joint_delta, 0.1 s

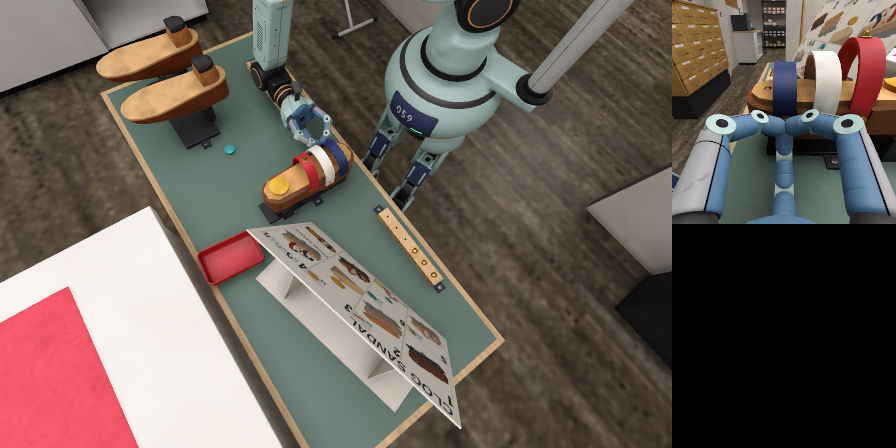R joints 47 67 100 58 94 -54, 356 -103 81, 24 97 -7, 84 -24 -49, 0, tips 0 -7 133, 7 5 133, -7 4 133. Torso joints 315. Base. Camera 708 184 746, -31 -17 -94, -65 75 7

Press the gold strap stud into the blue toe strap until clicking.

R479495520519487490500t500506497i492495495m507496495 B500500500
